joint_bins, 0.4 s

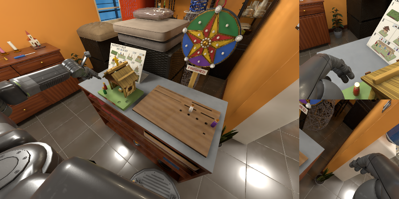R joints 7 117 23 107 -75 77 -143, 381 -396 462, 0 0 -100, 98 -17 0, 96, tips 15 -12 123, 21 106 124, 4 106 125, -13 107 122, -28 104 102. L joints 79 84 -85 88 54 -47 99, 520 592 199, 51 -23 -83, -39 -92 1, 38, tips 15 -20 124, 24 -73 125, 7 -74 125, -10 -40 66, -21 -39 60. Torso joints 336. Base. Head 20 46. Camera 72 28 608, 64 24 -73, 34 -94 0

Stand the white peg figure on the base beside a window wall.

128 128 128 128 128 128 128 255 128 128 128 128 128 128 128 128 128 128 128 128 128 128 128 153 122 156 144 141 72 109 102 128 128 128 128 128 128 128 128 128 128 128 128 128 128 128 128 128 128 128 128 128
